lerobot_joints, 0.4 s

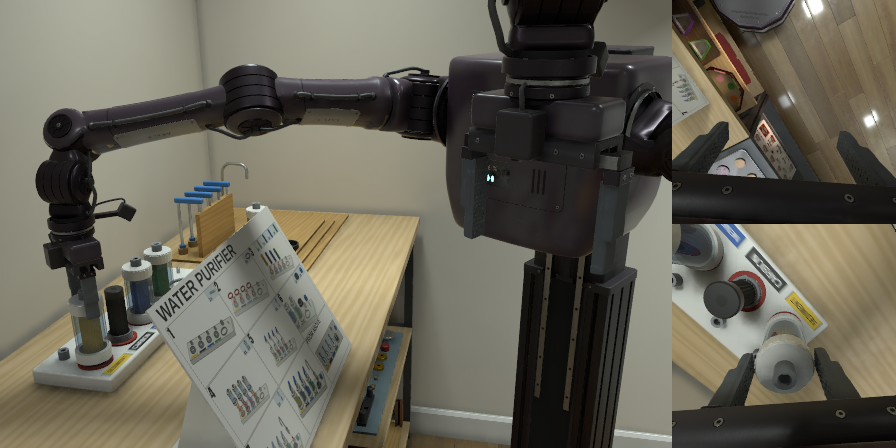R joints 99 18 124 34 75 35 -140, 597 -498 918, 0 0 -100, 8 100 0, 60. L joints 158 29 -139 99 -78 53 140, 462 221 1178, 0 0 -100, 0 100 0, 110. Torso joints 708. Base. Camera 925 478 1363, -64 -70 -32, -73 68 -2
{"right_j1.pos": 98.7, "right_j2.pos": 18.0, "right_j3.pos": 124.1, "right_j4.pos": 33.8, "right_j5.pos": 75.1, "right_j6.pos": 34.9, "right_j7.pos": -139.7, "right_grip.pos": 55, "left_j1.pos": 157.7, "left_j2.pos": 29.1, "left_j3.pos": -139.0, "left_j4.pos": 99.1, "left_j5.pos": -78.4, "left_j6.pos": 53.1, "left_j7.pos": 139.7, "left_grip.pos": 100, "t1.pos": 708.2, "forward.pos": 0.0, "left.pos": 0.0, "turn_left.pos": 0.0}

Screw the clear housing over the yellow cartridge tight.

{"right_j1.pos": 98.7, "right_j2.pos": 18.3, "right_j3.pos": 124.6, "right_j4.pos": 33.5, "right_j5.pos": 75.1, "right_j6.pos": 35.3, "right_j7.pos": -139.0, "right_grip.pos": 18, "left_j1.pos": 157.7, "left_j2.pos": 29.1, "left_j3.pos": -139.0, "left_j4.pos": 99.1, "left_j5.pos": -78.4, "left_j6.pos": 53.1, "left_j7.pos": 139.7, "left_grip.pos": 100, "t1.pos": 708.2, "forward.pos": -0.2, "left.pos": -0.1, "turn_left.pos": 0.0}
